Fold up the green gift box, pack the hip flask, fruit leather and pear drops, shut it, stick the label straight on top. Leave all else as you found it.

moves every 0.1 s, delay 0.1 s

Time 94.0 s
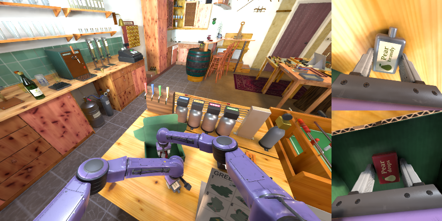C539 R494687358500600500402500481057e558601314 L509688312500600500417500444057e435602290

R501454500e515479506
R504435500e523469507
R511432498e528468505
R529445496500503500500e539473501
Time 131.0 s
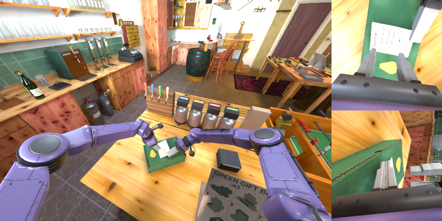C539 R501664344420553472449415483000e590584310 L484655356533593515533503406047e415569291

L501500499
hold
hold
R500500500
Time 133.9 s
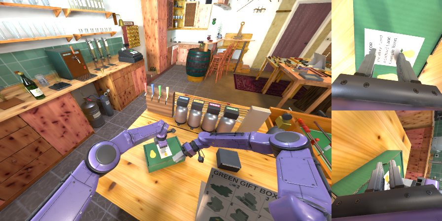C539 R510662335420554473449416483016e601581304 L490669359499600503532503405047e447581294

hold
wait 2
R500501502
R500501503
hold
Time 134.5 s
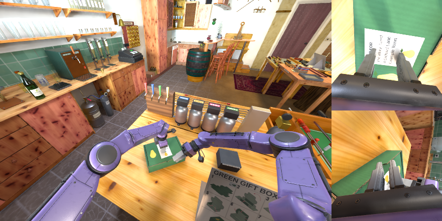C539 R511662335420554472449416483016e602581304 L491669359499600503532503405047e448581294

hold
hold
R519496503 L500498501
R538491505 L500491498
R552484510 L501487487
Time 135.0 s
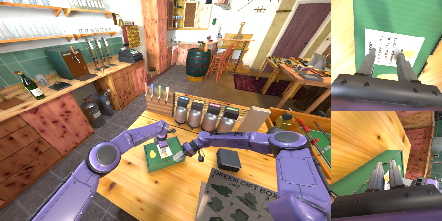C539 R511662335420554472449416483016e602580304 L491669359499600503533503405047e448581294

R554478514500500500540 L503486475e482467502
R549473521500500500540 L502499475
R544470528500500500540 L501513483
R540468535500500500538 L499517493
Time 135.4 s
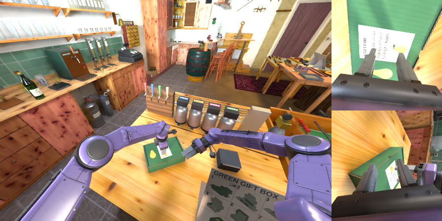C539 R526657338420554473449416483046e609577297 L491666354499600503532503405047e443574294

R537469536 L500511498
R527477527 L500498500
L503490502500500500472
L515487512500500499500
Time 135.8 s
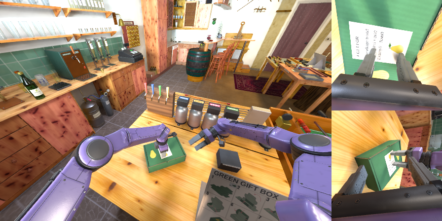C539 R540646349420554473449416483094e610575296 L491670351499600503533503406047e443575294

L527489522501500498500
L526502521
L517513513
L507515505
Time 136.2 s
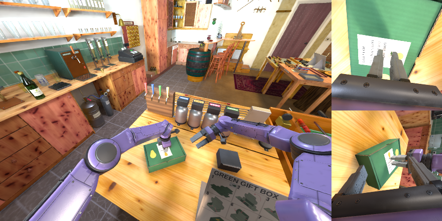C539 R541645351420554473449416483094e609574297 L497667356500600503533503406019e451579293

L501509502
L499497501
L499490501500500500540
L500488501500500500540
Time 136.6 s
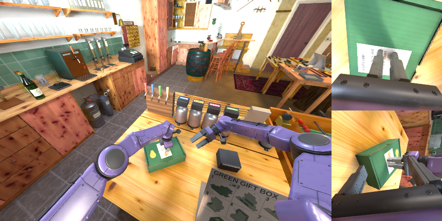C539 R541645351420554473449416483094e609574297 L499670357501600503533503406019e454583292

L500489500500500500540
L500493499500500500516
hold
L500507500
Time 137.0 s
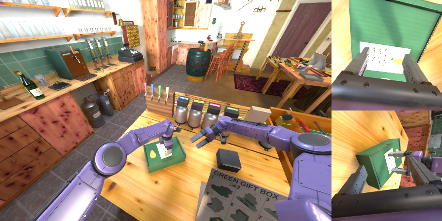C539 R541645351420554473449416483094e609574296 L499667357500600503533503406075e453580292

R500500500 L500516500
L500517500
hold
hold
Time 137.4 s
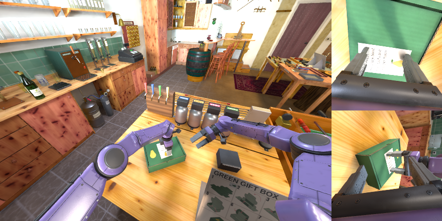C539 R541645351420554473449416483094e609574296 L499670357501600503533503406075e454583292

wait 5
R499500500
hold
hold
hold
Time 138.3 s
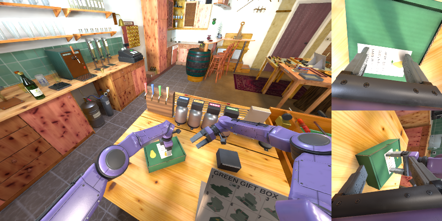C539 R541645351420554473449416483094e609574297 L499670358500600503533503406075e454584292

L497481498
L492459495500500500519
L481441488
L470437479e450430501
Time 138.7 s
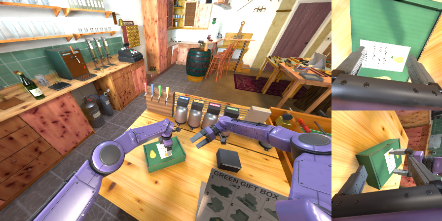C539 R541645350420554473449416483094e609574296 L498663356500600503533503406094e451579292

L462438472
L461443471
L471459478
L484476487
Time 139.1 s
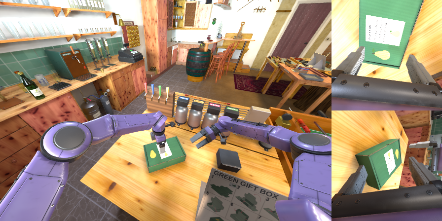C539 R541645351420554473449416483094e609574297 L487645349501600504533504406094e435558292

L494490494
hold
hold
hold
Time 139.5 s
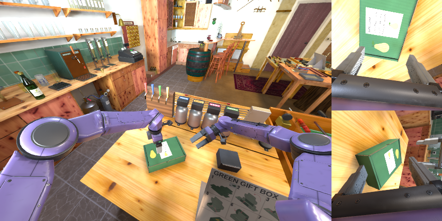C539 R541645350420554473449416483094e609574296 L484641347500600503533503406094e430553290

hold
hold
hold
L499500500
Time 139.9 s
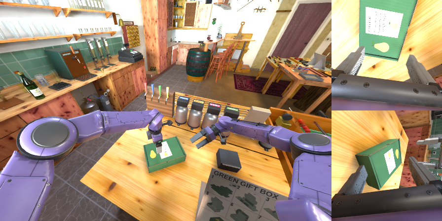C539 R541645350420554473449416483094e609574296 L484641347500600503533503406094e430553290

hold
hold
hold
hold
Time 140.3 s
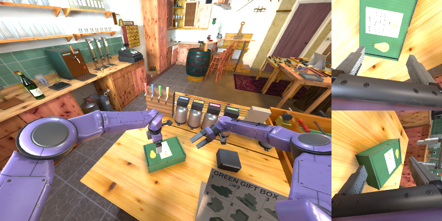C539 R541645350420554473449416483094e609574296 L484641347500600503533503406094e430552290

hold
hold
hold
hold
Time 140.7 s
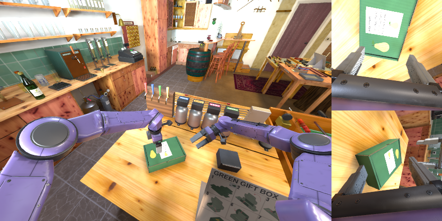C539 R541645350420554473449416483094e609574296 L484641347500600503533503406094e430552290

done
